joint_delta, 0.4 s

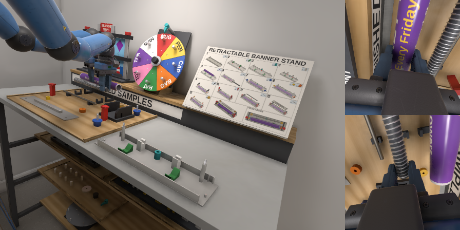R joints -26 40 62 0 -101 -64, 601 40 1018, 1 0 -100, 100 1 1, 24. L joints -2 37 69 0 -99 -88, 665 197 1027, 11 0 -99, -99 -1 -11, 37. Torso joints 805. Base. Camera -51 -742 1258, 82 48 -32, 54 -83 15

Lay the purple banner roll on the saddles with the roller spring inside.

R584411666496418400488 L450485542504464565489 B500500500
